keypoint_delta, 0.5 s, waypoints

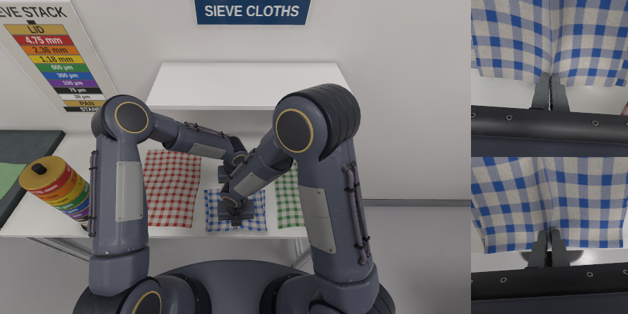R 2 715 271, 0 100 0, 100 0 5, 6. L -5 714 404, 0 100 0, -100 0 -4, 2. Base. Head 0 52. Camera 748, 0 79 61, 100 0 0

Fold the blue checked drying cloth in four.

R501473500503499499495499498 L500473500504500500495500500 B500499500 E496499
